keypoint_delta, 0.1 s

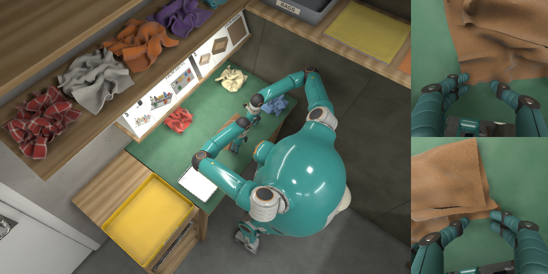R 280 1405 913, 0 100 0, 78 0 63, 35, tips 0 -27 145, 12 26 146, -12 26 147. L 198 1403 766, 0 100 0, 52 0 85, 36, tips 0 27 145, 12 -26 147, -12 -26 146. Base. Camera 1422, 1 86 51, 100 -1 0

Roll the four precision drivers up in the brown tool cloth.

R505502496496500498503500504t500500500i500500501m500499500 L500500500502500504498500496t500499500i500501500m500500500 B500500500
